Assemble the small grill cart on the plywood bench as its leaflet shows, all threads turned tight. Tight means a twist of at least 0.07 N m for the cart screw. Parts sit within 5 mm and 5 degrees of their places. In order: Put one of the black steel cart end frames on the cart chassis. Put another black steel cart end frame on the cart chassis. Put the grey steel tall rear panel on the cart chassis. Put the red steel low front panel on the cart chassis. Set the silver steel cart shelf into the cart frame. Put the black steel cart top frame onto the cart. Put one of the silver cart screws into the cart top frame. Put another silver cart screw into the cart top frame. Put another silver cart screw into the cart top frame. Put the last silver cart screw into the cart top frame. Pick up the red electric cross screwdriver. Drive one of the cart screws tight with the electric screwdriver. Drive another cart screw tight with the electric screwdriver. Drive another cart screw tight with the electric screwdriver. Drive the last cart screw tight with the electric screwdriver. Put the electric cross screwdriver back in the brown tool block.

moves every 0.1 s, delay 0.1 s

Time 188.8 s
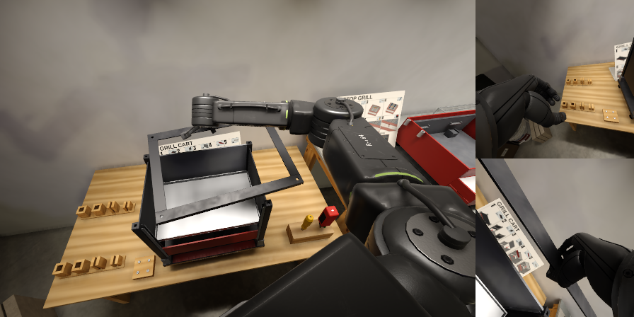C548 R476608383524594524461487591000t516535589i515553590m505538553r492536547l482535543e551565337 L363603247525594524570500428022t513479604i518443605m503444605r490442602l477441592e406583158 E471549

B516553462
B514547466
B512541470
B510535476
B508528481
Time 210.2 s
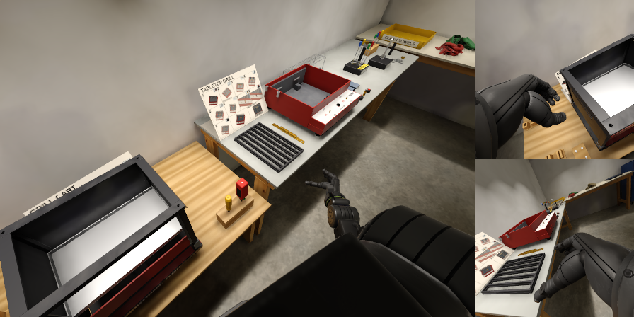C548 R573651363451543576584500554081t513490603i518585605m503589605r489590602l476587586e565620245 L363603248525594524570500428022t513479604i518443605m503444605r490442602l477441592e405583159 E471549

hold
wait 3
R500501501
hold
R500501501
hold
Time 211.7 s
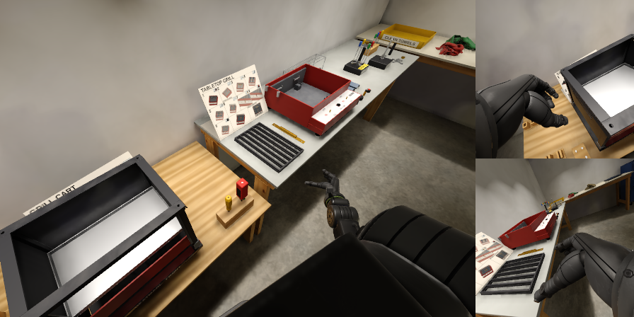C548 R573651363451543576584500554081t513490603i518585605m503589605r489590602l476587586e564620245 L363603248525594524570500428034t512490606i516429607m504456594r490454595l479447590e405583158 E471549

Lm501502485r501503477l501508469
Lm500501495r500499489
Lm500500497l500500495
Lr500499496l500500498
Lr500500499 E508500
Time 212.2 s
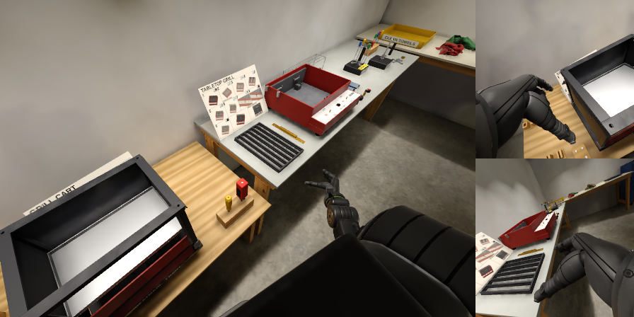C548 R573651363451543576584500554081t513490603i518585605m503589605r489590602l476587586e564620245 L363603248525594524570500428060t513510603i513411603m505464565r492467557l482468552e405583158 E471549

Lr500500499 E529500
E561500
E595500
E624500
E645500
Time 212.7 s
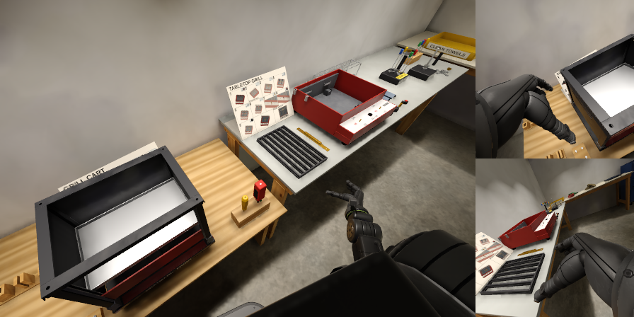C548 R597651346467543584593500536081t513490603i518585605m503589605r489590602l476587586e566620232 L369603273529594519555500416060t513511603i513411603m505464563r492467556l482468551e393583178 E482549

E654500
E651500
E637500
E612500
E578500
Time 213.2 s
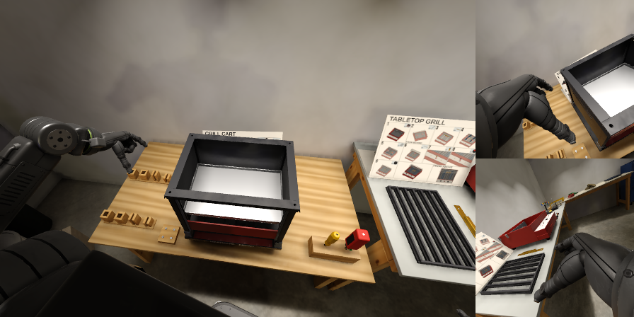C548 R649651246534543584593500462081t513490603i518585605m503589605r489590602l476587586e547620185 L433603351534594494482500402060t513511603i513411603m505464563r492467556l482468551e385583266 E526549

hold
hold
hold
hold
hold
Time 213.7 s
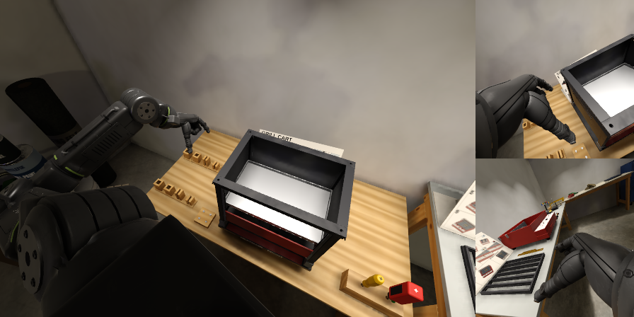C548 R647651205555543571579500439081t513490603i518585605m503589605r489590602l476587586e533620174 L468603364531594485456500410060t513511603i513411603m505464563r492467556l482468551e398583295 E541549

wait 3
R500501500 L500500499
R500506500e501505498 L500505499e500506500
R500514500e501513498 L500513499e500514500
R501523499e501521498 L500522499e500522500
R501531499e501526500 L501530499e500527499
R501532499e501528500 L501532500e500529499
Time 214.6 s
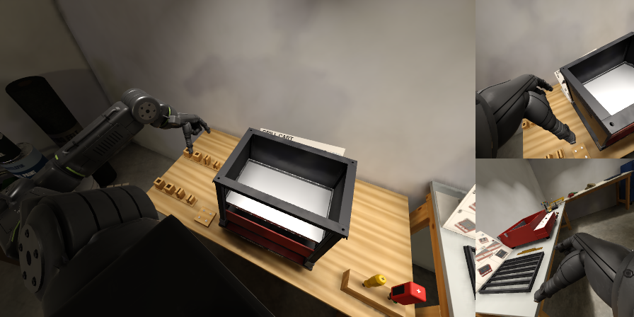C548 R647652205556543571579500439081t513490603i518585605m503589605r489590602l476587586e533621173 L468604364531594485456500410060t513511603i513411603m505464563r492467556l482468551e398584295 E541549

R500531500e500529500 L501532500e500529499
R500530499e500529500 L500530499e500529500
R500530499e500529500 L500529499e500529500
R500529499e500529500 L500527499e500529500
R500527499e500529500 L500526499e500529501
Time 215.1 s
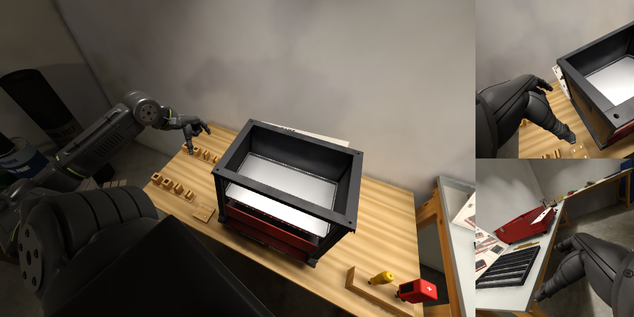C548 R647653205556543571579500439081t513490603i518585605m503589605r489590602l476587586e533620173 L468605364531594485456500410060t513511603i513411603m505464563r492467556l482468551e398583295 E541549

R500522500e499529499 L500521499e500528502
R500514499e499520499 L500514499
hold
hold
hold
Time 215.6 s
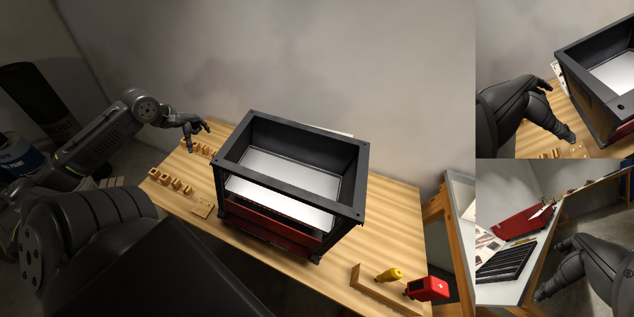C548 R647651205556543571579500439081t513490603i518585605m503589605r489590602l476587586e533620173 L468603364531594485456500410060t513511603i513411603m505464563r492467556l482468551e398583295 E541549

hold
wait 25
Lt500498500i500505501
Lt500493501i500512496
Lt500490498i500518488
Lt500487493i500514487
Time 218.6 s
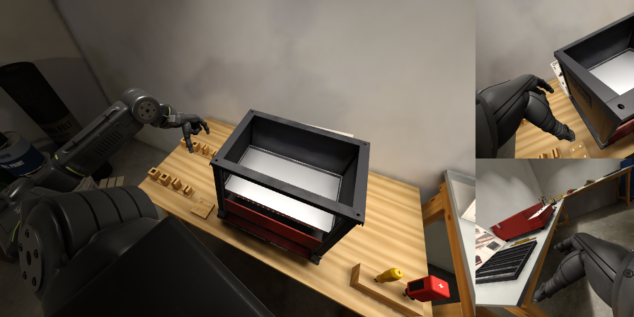C548 R647651205556543571579500439081t513490603i518585605m503589605r489590602l476587586e533620173 L468603364531594485456500410051t513506604i513421603m505464563r492467556l482468551e398583295 E541549

Lt499486487i500510491
Lt500489488i501510497
Lt500489493i501511500
Lt501491497i501512500
Lt501488499i500505500
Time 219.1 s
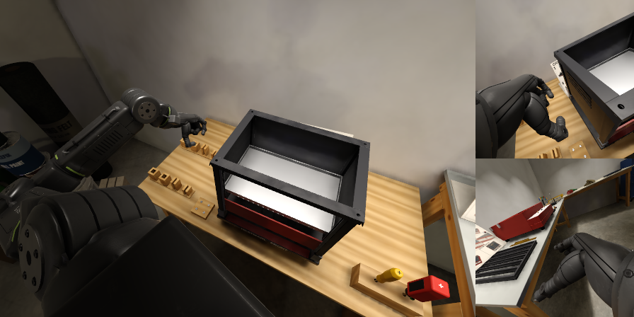C548 R647651205556543571579500439081t513490603i518585605m503589605r489590602l476587586e533620173 L468603364531594485456500410021t513486591i514442592m505464563r492467556l482468551e398583295 E541549

Lt501490500i500504500
Lt501493500i500502500
Lt500500499i501506498m500500499l500499499
Lt500504500i500501500
Lt500499500
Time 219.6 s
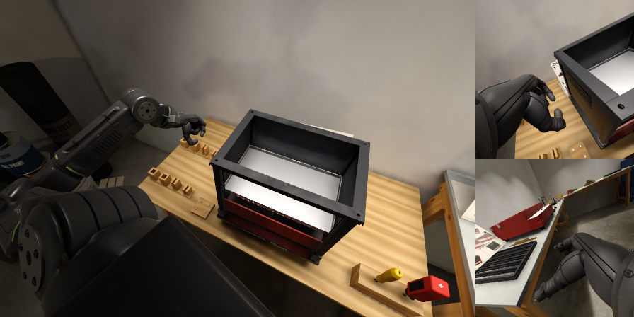C548 R647651205556543571579500439081t513490603i518585605m503589605r489590602l476587586e533620173 L468603364531594485456500410009t514477590i515447591m505464562r492467556l482467550e398583295 E541549

Lt501494498i501506498r500499499
Lt500499500i500499500r500499500
Lt500499500
Lm500500501r500500501
hold
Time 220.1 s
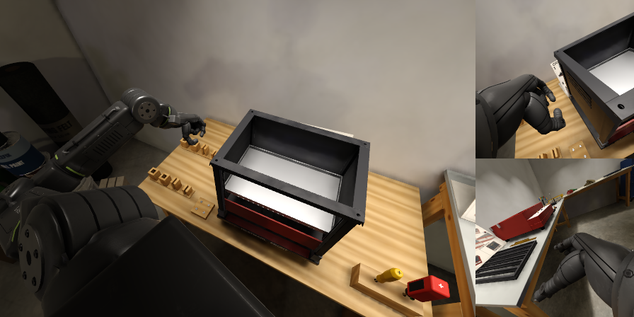C548 R647651205556543571579500439081t513490603i518585605m503589605r489590602l476587586e533620173 L468603364531594485456500410008t514476590i515447591m505464562r492466555l482467550e398583295 E541549

hold
hold
hold
L501499499
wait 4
L501502500500501500500
L500509502501504500500
L499521504501508499500
L498535507503512498500
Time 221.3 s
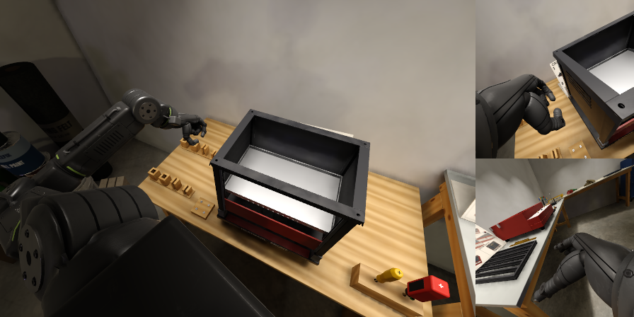C548 R647651205556543571579500439081t513490603i518585605m503589605r489590602l476587586e533620173 L468605365531594484454500411008t514475590i515446591m505464563r492466556l482467550e398583295 E541549

L497550509505515498500
L495566509507518498500
L494580508510519499500
L491593505513519500500e515526493
L489603500516518503500e516527493
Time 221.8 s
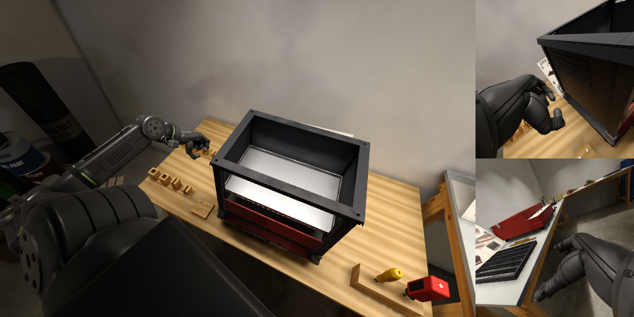C548 R647651205556543571579500439081t513490603i518585605m503589605r489590602l476587586e533620173 L467628368529594485435508424008t514475590i515446591m505464563r492466556l482467550e401588294 E541549

L485610493519517507500e517525493
L481612486520515511500e517524493
L478608479520515515500e517522493
L476600474518514518500e516520494
L475588472516513519500e515517495
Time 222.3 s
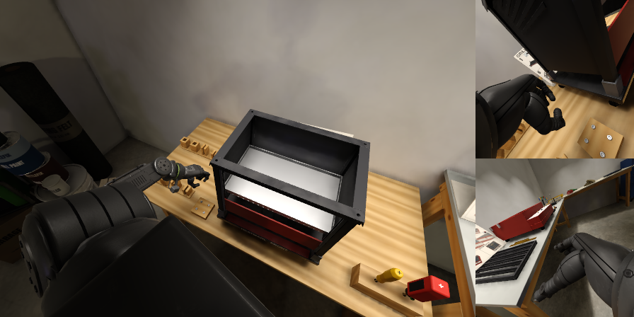C548 R647651205556543571579500439081t513490603i518585605m503589605r489590602l476587586e533620173 L459675364515599504417515446008t514475590i515446591m505464563r492466556l482467550e409600291 E541549

L476572474513512519500e513513497
L479554478510510516500e510510498
L485535484507508512500e506506499
L491520490
hold
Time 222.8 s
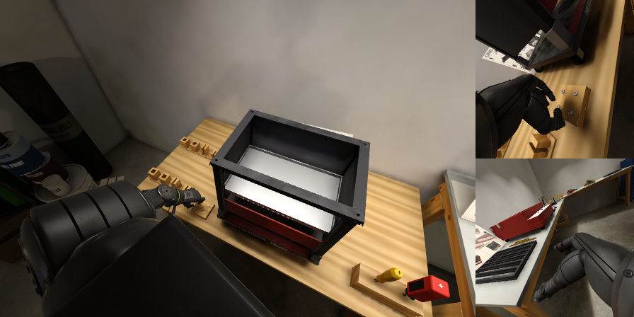C548 R647651205556543571579500439081t513490603i518585605m503589605r489590602l476587586e533620173 L451696357498599517409505459008t514475590i515446591m505464563r492466556l482467550e413604290 E541549

hold
L500500500500500501500
hold
hold
hold
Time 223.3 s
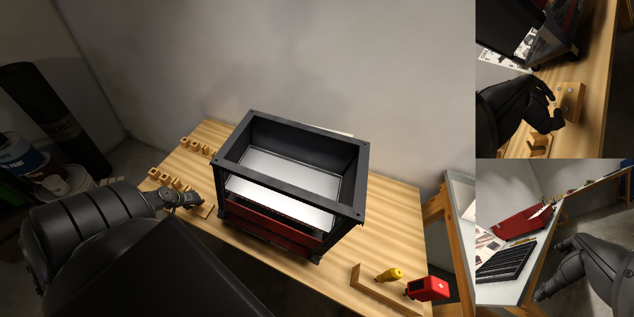C548 R647651205556543571579500439081t513490603i518585605m503589605r489590602l476587586e533620173 L451697356496598517409504460008t514475590i515446591m505464563r492466556l482467550e413605290 E541549

hold
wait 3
L500507501
L500514502
L501520503
L501521503
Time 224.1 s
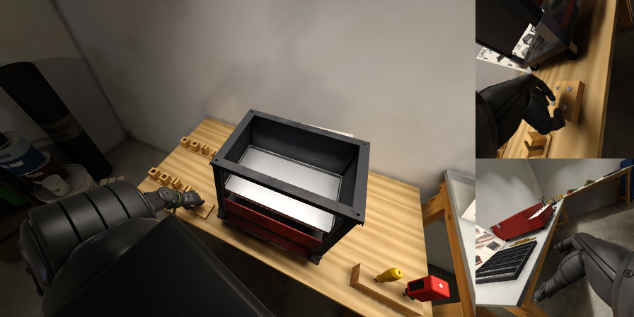C548 R647651205556543571579500439081t513490603i518585605m503589605r489590602l476587586e533620173 L451700357496598517408504460008t514475590i515446591m505464563r492466556l482467550e417607291 E541549

L501518502
L501514501
L501510499
L500506499
L500504499
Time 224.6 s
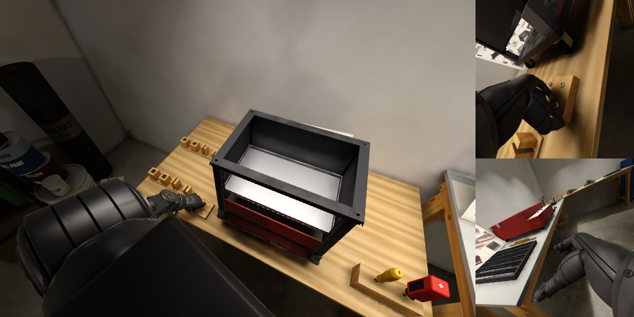C548 R647651205556543571579500439081t513490603i518585605m503589605r489590602l476587586e533620173 L451706358496598517409504460008t514475590i515446591m505464563r492466556l482467550e422611292 E541549

Li500500501
R500500501
hold
Lt501501502i500500502
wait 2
L500503499
L500502499t501498501i500502501
Lt500496501i500504501
hold
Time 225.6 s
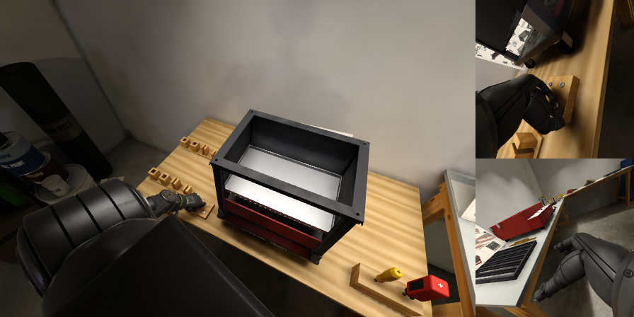C548 R647651205556543571579500439081t513490603i518585605m503589605r489590602l476587586e533620174 L451706358496598517409504460007t514475590i515446591m505464563r492466556l482467550e423611292 E541549

Li500505500
Lt500498500i500504500
Li500504500
Lt500504501i500502501
Lt501501500i500501500m500500499r500500499
Lt501498499i500503499m500500497r500500497l501500498
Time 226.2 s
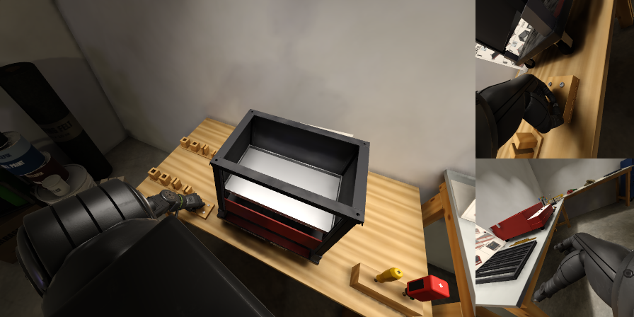C548 R647651205556543571579500439081t513490603i518585605m503589605r489590602l476587586e533620174 L451706358496598517409504460001t514472590i515452591m505464563r492466556l482467550e423611292 E541549

L499501499i500502499
L499499499t501497499i500503499m500500497
L499497499m500500497r500500498l500500498
L500496499
L500495499t500498500i500502500m500500497r500500498l500500498
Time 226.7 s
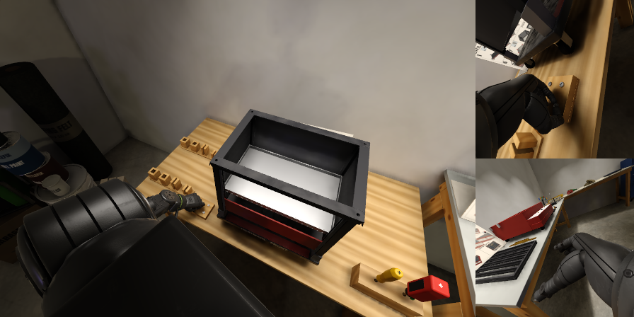C548 R647651205556543571579500439081t513490603i518585605m503589605r489590602l476587586e533620173 L451705358496598517409504460001t514472590i516452591m506464559r492466553l482467547e422611292 E541549

L500495499i500501500r500499498
Lm500499499l500499499
Lt500497499i500502499
hold
hold
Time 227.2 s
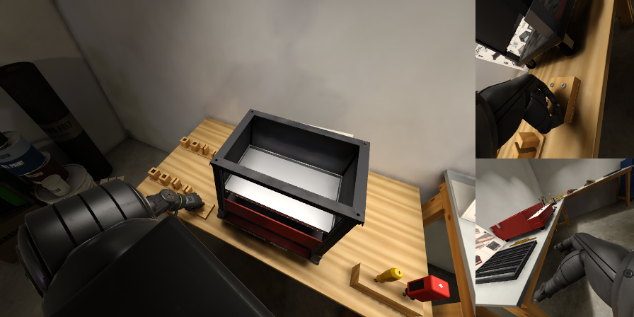C548 R647651205556543571579500439081t513490603i518585605m503589605r489590602l476587586e533620173 L451704358496598517409503460001t514472590i515453591m506463556r492465550l482466545e421610291 E541549

hold
L501499500e507507493
Le513512488
Le519516484
L500499499e519516484
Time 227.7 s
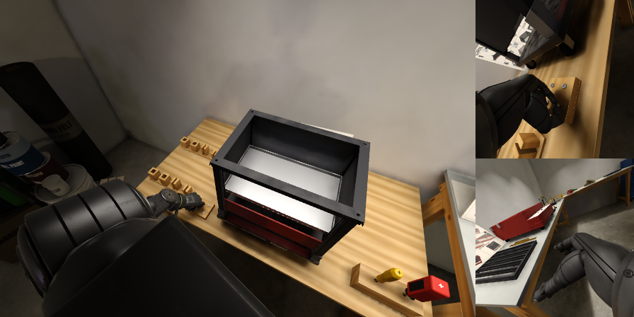C548 R647651205556543571579500439081t513490603i518585605m503589605r489590602l476587586e533620173 L451704358496598517408504460001t514471590i515453591m506463556r492465550l482466545e422612289 E541549

L500494499e510510486
L499486499e498502487
L499471500
L501457501
L504445505500501500500i501503499m500500501
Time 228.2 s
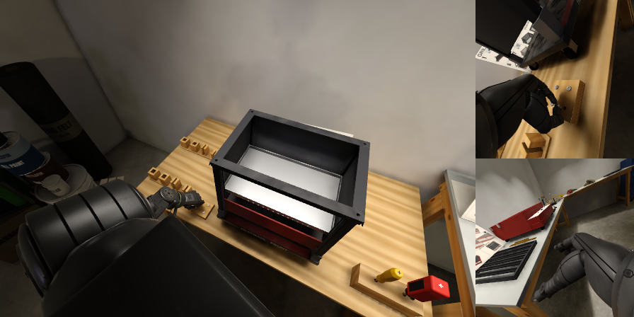C548 R647651205556543571579500439081t513490603i518585605m503589605r489590602l476587586e533620173 L451699358496598517409503460001t514471590i515453591m506463556r492465550l482466545e425615284 E541549

L508437510500503500500
L512433516500504499500t501497499i501504499m500500499
L514432520500505499500t501496498i501504498r500500499
L515432522499505499500m500500498l500500499
L515431523499506499500t500495498i500505497r499499498
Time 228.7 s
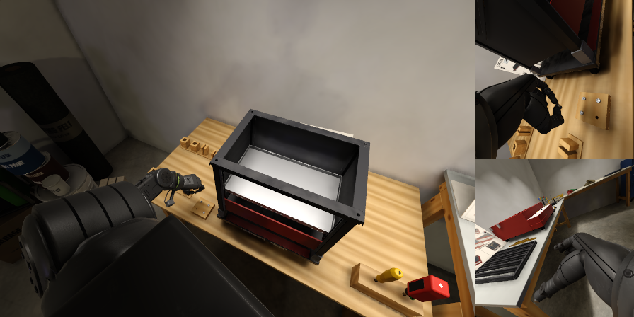C548 R647651205556543571579500439081t513490603i518585605m503589605r489590602l476587586e533620173 L454674363496598518407503463001t514472590i516453592m506463556r492465550l482466545e413606283 E541549

L515431522500506500500m500500499
L515432522500506500500
L515432522500505500500
L515432523500505499500
L515431523500505499500
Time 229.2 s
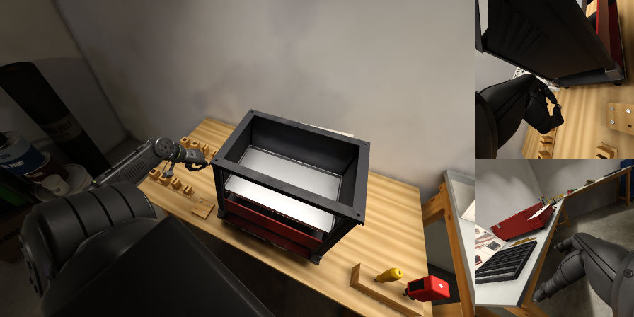C548 R647651205556543571579500439081t513490603i518585605m503589605r489590602l476587586e533620173 L460647372498598518405503470001t514472591i515453592m506463555r491464548l482466544e407597293 E541549

L515431523500505500500
L515431523500505500500
L515432523500505500500
L516432522500506500500
L518433521500505500500e502455538
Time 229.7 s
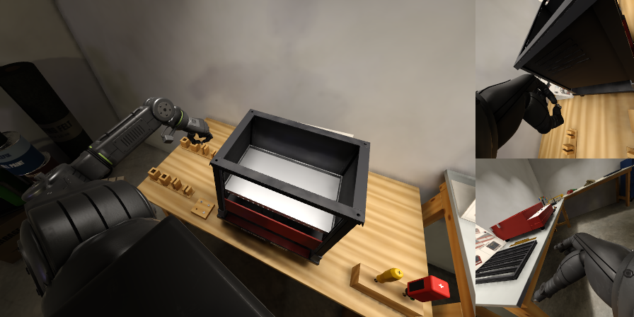C548 R647651205556543571579500439081t513490603i518585605m503589605r489590602l476587586e533620173 L466617383499598518403503478001t514472591i515453592m506463555r491464548l482466544e406584310 E541549

L526435518500505500500e503446539
L536440513500504499500
L546452506500503499500e511446534
L551464500e516461529
L556477494e526491526
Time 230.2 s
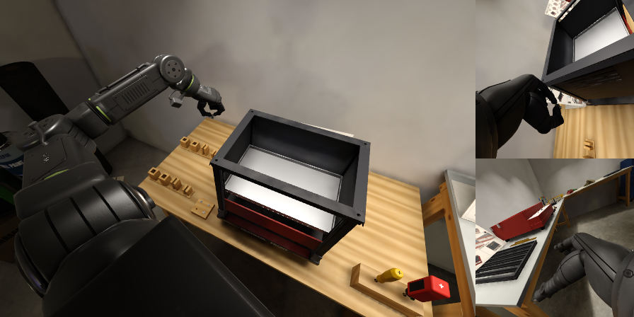C548 R647651205556543571579500438081t513490603i518585605m503589605r489590602l476587586e533620173 L479596388500598517401503483001t514472591i515453592m506463555r491464548l482466544e408567322 E541549

L562487489
L569494485500499499500
L573497483e549529524
L575498482e551519524
L574498481501499500500e549510522
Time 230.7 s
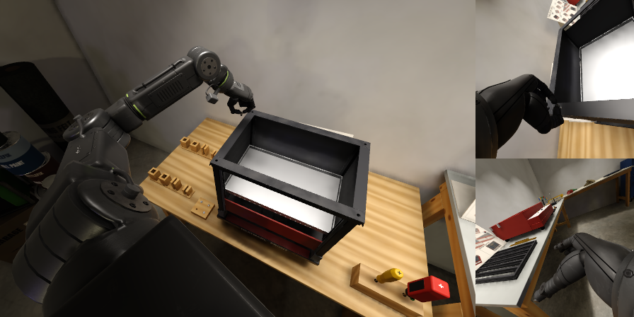C548 R647651205556543571579500438081t513490603i518585605m503589605r489590602l476587586e533620173 L504593384500599517402503482001t514472591i515453592m506463555r491464548l482466544e422570332 E541549

L573498481e550503521
L572499480501499499500e551500519
L571500481501499499500e553498517
L571501481500498499500e557501513
L571500481e559496511
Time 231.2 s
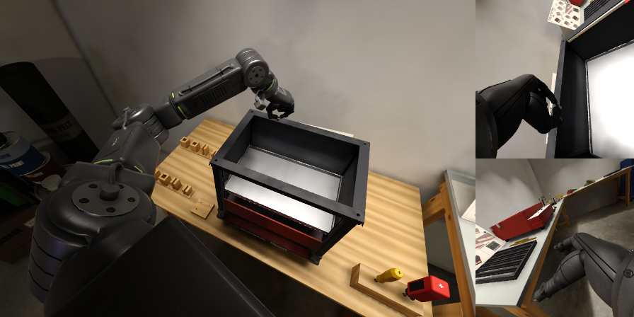C548 R647651205556543571579500438081t513490603i518585605m503589605r489590602l476587586e532620173 L533592377499598517402503481001t514472591i515453592m506463555r491464548l482466544e442572340 E541549

L572501481e561494508
L572500481501499499500
L571501482501499499500
L571501482501498499500
L571501481
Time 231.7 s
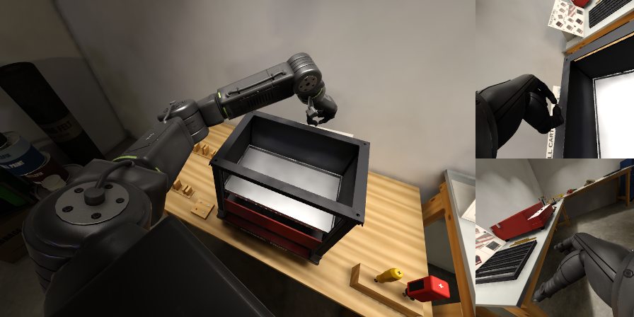C548 R647651205556543571579500438081t513490603i518585605m503589605r489590602l476587586e532620173 L561593370499598517402503479001t514472591i515453592m506463555r491464548l482466544e466571343 E541549

L571501481
L571501481500499499500
L565505483
L557509485500499499500
L540515489501499499500
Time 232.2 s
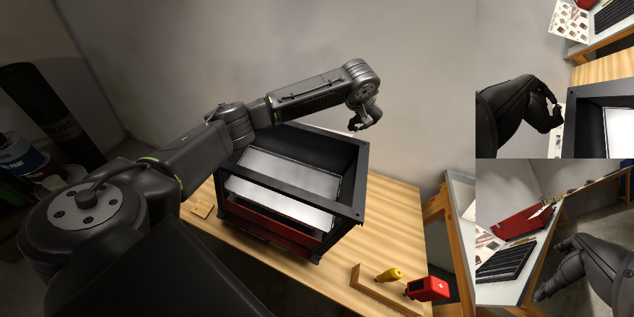C548 R647651205556543571579500438081t513490603i518585605m503589605r489590602l476587586e532620173 L588593364499599517403503477001t514472591i515453592m506463555r491464548l482466544e493568337 E541549

L522520493
L508518497
hold
L498506500
hold
